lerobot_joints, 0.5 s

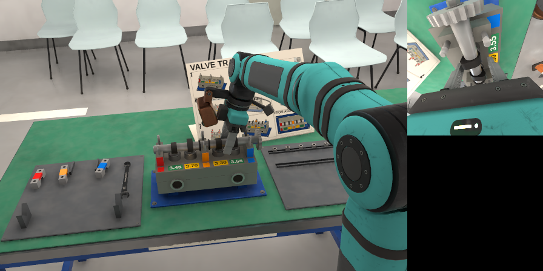R joints -13 -1 106 16 73 -87, 615 191 917, -3 27 -96, -99 -11 0, 56. Camera -269 224 1500, 85 3 -53, 0 -100 -5
{"j1.pos": -13.2, "j2.pos": -1.2, "j3.pos": 106.4, "j4.pos": 16.2, "j5.pos": 73.5, "j6.pos": -87.4, "grip.pos": 51}

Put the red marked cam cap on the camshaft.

{"j1.pos": -16.3, "j2.pos": -1.1, "j3.pos": 100.1, "j4.pos": 14.1, "j5.pos": 78.8, "j6.pos": -82.1, "grip.pos": 51}
